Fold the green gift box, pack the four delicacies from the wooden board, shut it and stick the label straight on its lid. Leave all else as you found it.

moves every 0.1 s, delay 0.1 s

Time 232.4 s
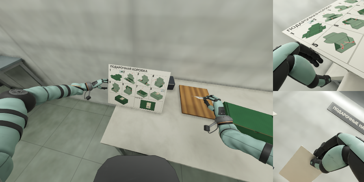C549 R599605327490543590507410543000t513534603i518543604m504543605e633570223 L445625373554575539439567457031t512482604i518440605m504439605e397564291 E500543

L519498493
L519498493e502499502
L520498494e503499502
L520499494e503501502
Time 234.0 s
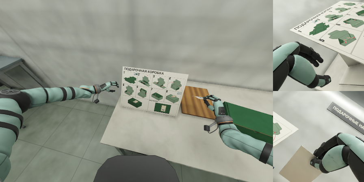C549 R598605326490543590507410543000t513534603i518543604m504543605e633570223 L459624363555576536436565459030t513482604i518439605m504439605e393561288 E500543

L479487444498514505500t500499500m500501500e478467480
L479487444498515505500t500498500i500502500
L479487444497515505500t500494499i500505499m500502500
L479488444497515505500t500499500i501500500m500499500
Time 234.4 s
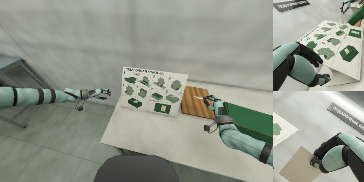C548 R599605327490543590507410543000t513534603i518543604m504543605e633570223 L449619340554581524424559472026t513480604i517441605m504440605e382548279 E500543

L479487445497515505500t500496499i500502500m500501500
L479487444497515505500t500502501i500499501
L481487448498514504500
L489491467498509503500i500499500
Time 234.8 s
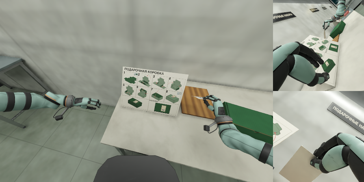C548 R599605327490543590507410543000t513534603i518543604m504543605e633570223 L440614315551585510416552486022t513476604i518443605m504441605e374537265 E500543

Rt500508497m500495497
L500499498
hold
R500498499
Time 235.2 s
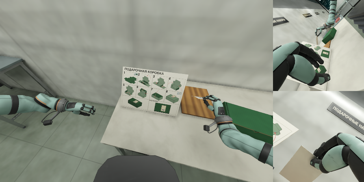C548 R599605327490543590507410543000t513534603i518543604m504543604e633570223 L437612307549587505413549492024t513479605i518443605m504442605e373534261 E500543

hold
hold
R500498498 L499498499
L499498499
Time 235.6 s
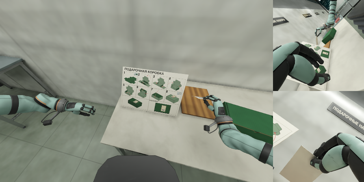C548 R599605327490543590507410543000t513534603i518543604m504543604e633570223 L437612307549587504413549492024t513479605i518443605m504442605e373534261 E500543

hold
hold
B500498499
B499492495
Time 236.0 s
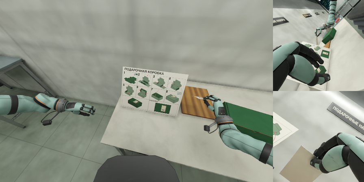C548 R599605327490543590507410543000t513534603i518543604m504543604e633570223 L437612307549587504413549492024t513479605i518443605m504442605e373534260 E500543

B498483490
B497473485
B495464479
B494457475
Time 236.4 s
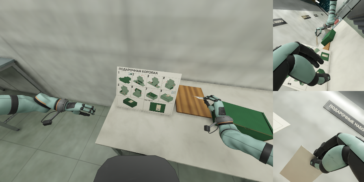C548 R600604326491543590507410543000t513534603i518543604m504543604e634570224 L438612307550587504414550492024t513479605i518443605m504442605e372534259 E500543

B493450471
B492444467
B491440464
B491436463
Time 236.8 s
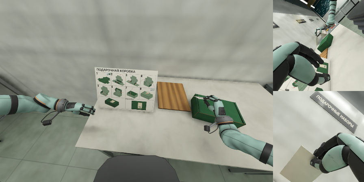C548 R599605326491543590507410543000t513534603i518543604m504543604e631570225 L437612307549587504414550492024t513479605i518443605m504442605e369534258 E500543

B490433461
B490433461
B490433461
B490434461
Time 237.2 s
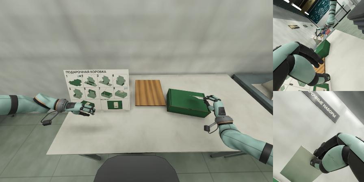C548 R598605326490543590507410543000t513534603i518543604m504543604e629570225 L437612307549587504413549492024t513479605i518443605m504442605e368534258 E500543

B490436462
B491441466
B493447469
B494453472
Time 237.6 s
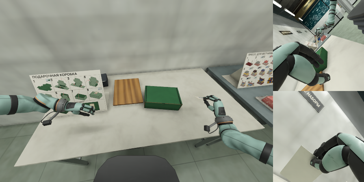C548 R598605327490543590507410543000t513534603i518543604m504543604e629570225 L437612307549587504413549492024t513479605i518443605m504442605e368534259 E500543

B494459476
B495467481
B497476486
B498485491
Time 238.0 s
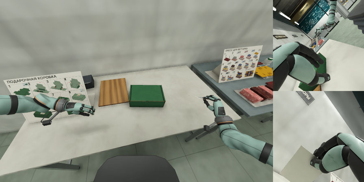C548 R598605327490543590507410543000t513534603i518543604m504543604e631570224 L436612307549587504413549492024t513479605i518443605m504442605e370534260 E500543

hold
hold
hold
R499498499500501500500
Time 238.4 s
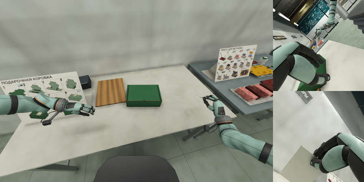C548 R598605327490543590507410543000t513534603i518543604m504543604e633570223 L437612307549587504413550492024t513479605i518443605m504442605e372534260 E500543

hold
R502499498500500500500
R501499499
hold
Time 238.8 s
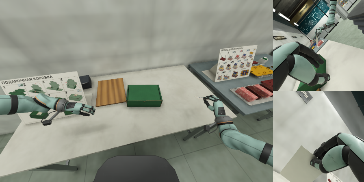C548 R598605327491543590507410544000t513534603i518543604m504543604e633570223 L437612307549587504413549492024t513479605i518443605m504442605e372534260 E500543

hold
hold
R474497506500499500500 L514500517499495502500t500499500i500501500m500502501
R449496512501498499500 L530501535499490504500t500495499i500502500m500500501
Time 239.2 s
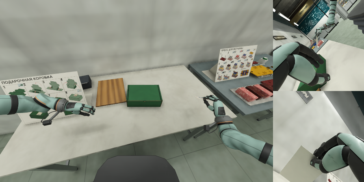C548 R597605327491543590507410544000t513534603i518543604m504543604e634570223 L438612308549587505413549491024t513479605i518443605m504442605e373534260 E500543

R441495515501498499500 L535502542499489504500t501491498i500505499m500501500
R440494515500497499500 L535502542499488504500t500498500i500503500m500504500
R439494514501496499500 L535502541499488504500t500498500i500501500m500502500
R438493513501497499500 L534502540499488504500t500501501m500502500
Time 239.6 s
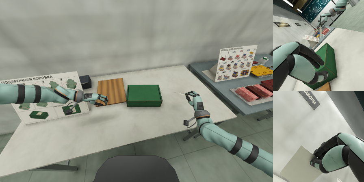C549 R571603334489542590504410543000t513534603i518543604m504543604e627588230 L452614326542590510413543475016t513473604i518446605m504444605e379536273 E500543

R438494514501497499500 L534502541499488504500
R439494514500496499500 L535501541499488504500t500496499i500503499m500503499
R440494514500497499500 L536501542499488505500t500498500i500504500m500504500
R440495514501497499500 L535501542499488505500t500496499i500501500m500501500
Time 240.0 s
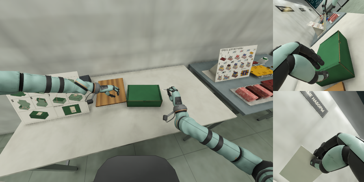C548 R545601340486541590501409542000t513534603i518543604m504543604e612604244 L467615345535593513416537460013t513472604i518447605m504446605e391539287 E500543

R440495515501497499500 L535502542499487504500t499500500m500501500
R443497515500497499500 L535501542500487504500t500498500i500503500m500504500
R455505518500497499500 L535502541500488505500t500498500i500502500m500502500
R470513522 L533501538499489504500t500500501i500500501
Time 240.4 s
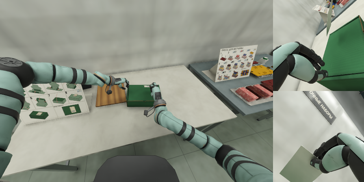C549 R520601347484540590499409541000t513534603i518543604m504543604e593613258 L482617363526595516423530445008t513470604i518449605m504450605e409540299 E500543

R486519524 L522499524500493503500t500501500i500499500m500501500
R497520522500499500500 L509498508501497501500t500496499i500503499m500502499
R499512512 Lt500499500i500503500m500502500
R499503503 Lt500498500i500501500m500501500
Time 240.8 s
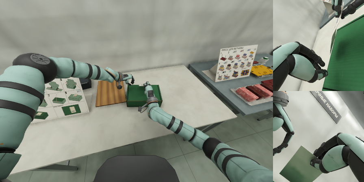C549 R514609357482540590498409540000t513534603i518543604m504543604e583614265 L489618372521596517426527438005t513468604i518451605m504451605e424540304 E500543

Lt500495498i500503499m500501499
Lt500501500i500501500m500501500
hold
Lm500500501
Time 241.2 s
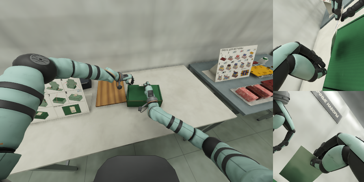C549 R514609358482540590498409541000t513534603i518543604m504543604e584614266 L489618372521596518427528438002t513467603i518453605m504452605e424540304 E500543

R500499499
R500500500 L500499499
hold
hold
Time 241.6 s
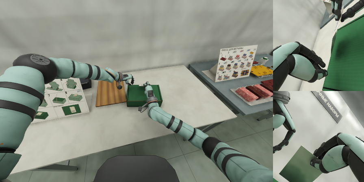C549 R514610358482540590498409541000t513534603i518543604m504543604e584614266 L490618372521596518427528438004t513469604i518452605m504452605e425540304 E500543

L500498499
hold
R501502499500499500500
R501508499500498499500
R501512498498498499500
R501512495496499500500
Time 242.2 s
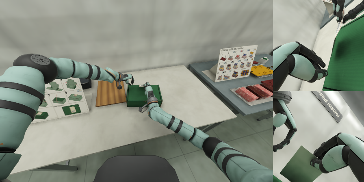C549 R514612358481541589497409541000t513534603i518543604m504543604e584613266 L490618372521596518427528438004t513469604i518452605m504452605e425540304 E500543

R501513492493499500500
R500514490490500500500
R500515491489500500500 L509500500
R500516493490500500500 L526504502
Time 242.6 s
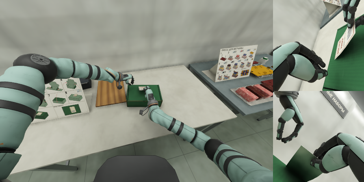C549 R515619355480550585496413550000t513534603i518543604m504543604e585614264 L489618372521596518427528438004t513469604i518452605m504452605e425540304 E500543

R500516496492500500500 L538507504
R500514498 L540509504
R500509498498500500500 L535510502
L528511500
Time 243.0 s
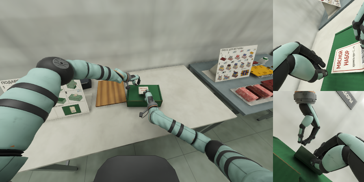C549 R514626353480559578496420559000t513534603i518543604m504542604e585615263 L503621374521596517426527438004t513469604i518452605m504452605e438544306 E500543

L521511499
L516511499
L510510499
L504508499
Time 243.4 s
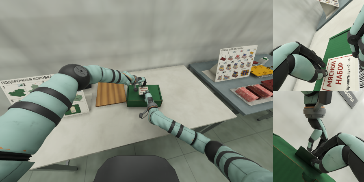C549 R514627353480560578496420560000t513534603i518543604m504543604e585615263 L514627375521596517426527438004t513469604i518452605m504452605e448550306 E500543

Rt499504499i499497499m500498499 L500504499
Rt500501500i500501500m500500501 L499504498
Rt500499500m500501500
Rt500499500i501502500m500502500 Lt500504502
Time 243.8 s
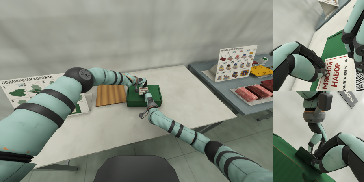C548 R515627354480559578496420560000t513533603i518543605m504543605e585615263 L515629375521596518427528438002t513467603i518452605m504452605e450553307 E500543

Rt500498500i500502500m500502499
Rt500497500i500503500m500503500 Lt500505502
Rt500495500i500504500m500504500 Lt500506502
hold
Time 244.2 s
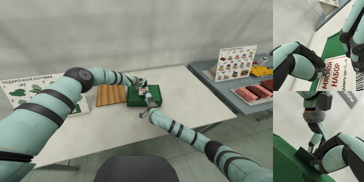C548 R515627354480560578496420560001t513531604i518546604m504545604e585615263 L515629375521596518427528438001t513466604i518452605m504452605e450553307 E500543

Rt500496499 Lt500507502
hold
Lt500508502
hold
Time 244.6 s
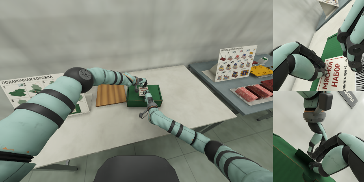C548 R515627354480560578496420560009t513527603i518549604m504548604e585615263 L515629375521596518427528438002t513467604i518452605m504452605e450552307 E500543

Rt501501500 Lt500509502
L500504499
Rt501502500 Lt500510502
R500498498
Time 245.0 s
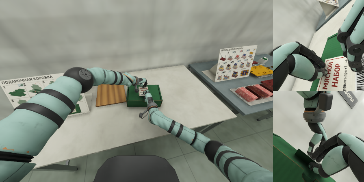C548 R514627354480559578496420560010t513526603i518549604m504548604e585615263 L515628375521596518427528438002t513467604i518452605m504452605e450552307 E500543

R500497495t500502501
R500496492 Lt499510502
R500495490t500503500
R500494489t501504499 Lt498510502
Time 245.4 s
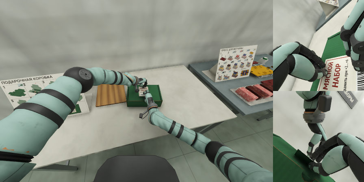C548 R515627352480560578496420560010t513526604i518549604m504548604e586615262 L515628375521596518427528438003t514468604i518452605m504452605e450552306 E500543

R501495490t500501499i500502500m500503500
R500495491t500499500i500503500 Lt498511502
R500495490t500497501i500503501m500503501
R500497492
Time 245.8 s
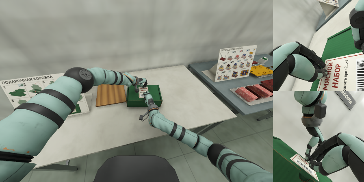C548 R514625348480559578496420560009t513529603i518550604m504550604e587616260 L515628375521596518427528438003t513468604i518452605m504452605e450553307 E500543

Rt500498501
Rm500501500 Lt499511502
hold
Lt499512502
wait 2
R499499500
hold
R499499500
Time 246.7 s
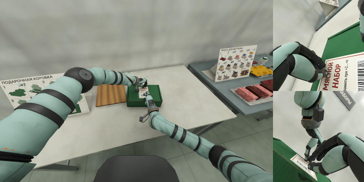C548 R514624346480559578496420560014t513526605i518552605m504553605e588616259 L515628375521596518427528438004t513469604i518452605m504452605e450552307 E500543

Lt498512502
hold
R502499500
R514499501
R527499503 Lt498513503
R533500504
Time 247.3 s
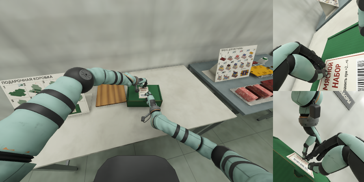C548 R519624347480560578496420560014t513526605i518552605m504553605e590615258 L515628375521596518427528438004t513469604i518452605m504452605e450553307 E500543

R531502504
R520504505
R508506506
R501508506 L498504499
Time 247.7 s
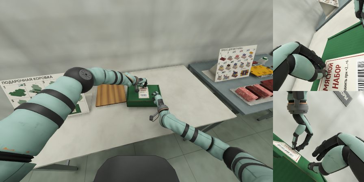C548 R530626349480559578496420560014t513526605i518552605m504553605e598611257 L515628375521596518427528438004t512469605i518452605m504452605e450552307 E500543

R499507505 L498504498t499513502
R499504502 L498505490
L498505482
R499500500t499496501 L498504478t501514502
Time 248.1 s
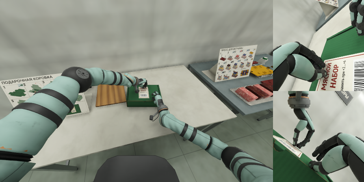C548 R530629350480559578496420560010t514530604i518552605m504553605e597612257 L515628373521596518427528438003t510468604i518452605m504452605e448552307 E500543

Rt499495501 L498504477
Rt499494501 L499504477t504514502
Rt499493501 L500504477
L500504477t505513502
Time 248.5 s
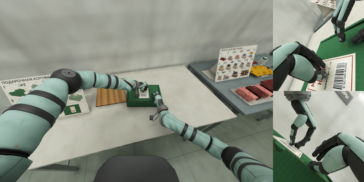C548 R530629350480559578496420560011t513529604i518552605m504553605e598611257 L515629364521596518427528438005t509470604i518452605m504452605e438554307 E500543

Rt499493501 L499504477t506512502
Rt499492501 L499504477t506511503
L499503479
Rt498491502 L500503486t505510503
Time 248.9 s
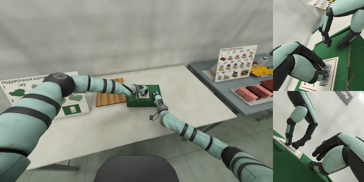C548 R530628350480559578496420560011t513529603i518552605m504553605e598611257 L515629355521596518427528438006t512470604i518452605m504452605e430558306 E500543

R500499500 L499502494t505510502
R500491499t498491502 L497494497t505509502
R502481496t499488501i499503500m500503500 L492484497
R512470485t500487500i499509500m500509500 L477475495t500501500
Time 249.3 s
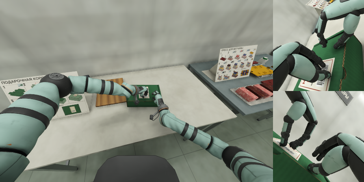C549 R530626350480560578496420560018t512522605i518552605m504553605e598611257 L514627352521596518427528438012t517477606i518452605m504452605e428558305 E500543

R521464472t501490499i500514500m500514500 L461471492t496496498i500497500m500497500
R526462466t501489499i500517500m500517500 L453470490t496500498i500492500m500492500
R526466467t501487500i500518500m500517500 L451471490t497507499i500487500m500487500
R516479479t500487500i500515500m500515500 L451473491t499513499i500483500m500484500
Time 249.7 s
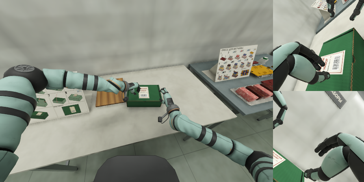C549 R540611338480560578496420560048t512509604i518569606m504569605e611603251 L497615349521596518427528438017t514476605i518448605m504447605e413548301 E500543

L454475492t499516500i500482500m500483500
L471484495t500518500i500482500m500482500
R499499500 L490494498t500515500i500485500m500485500
Li500491500
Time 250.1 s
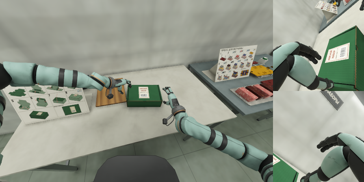C548 R543608335480560578496420560070t512498605i518581606m504581605e616599248 L483607347522596518427528438057t513495605i518425606m504426606e400537294 E500543

hold
hold
hold
R500498498 L498498499
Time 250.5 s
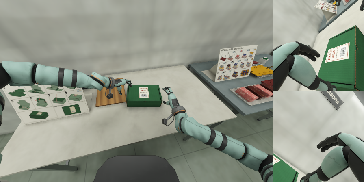C549 R542608335480560578496420560071t512497605i518581606m504581605e616599248 L482607347521596518427528438070t513502605i518419605m504420605e399536293 E500543

hold
L499499499
hold
hold
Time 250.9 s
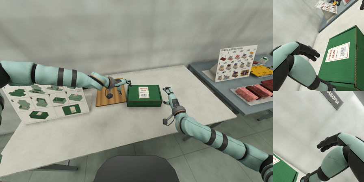C548 R543608335480560578496420560071t512497605i518581606m504581605e616599248 L482607347521596518427528438070t513502605i518419605m504419605e400536293 E500543

hold
hold
hold
hold
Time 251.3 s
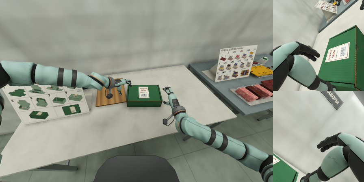C548 R543608335480560578496420560071t512497605i518581606m504581605e616599248 L482607347521596518427528438070t513502605i518419605m504419605e400536293 E500543

hold
hold
hold
hold
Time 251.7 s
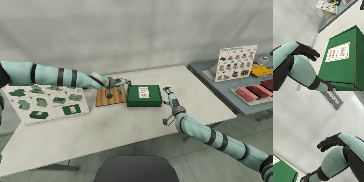C548 R543608335480560578496420560071t512497605i518581606m504581605e616599248 L482607347521596518427528438070t513502605i518419605m504419605e400536293 E500543

done
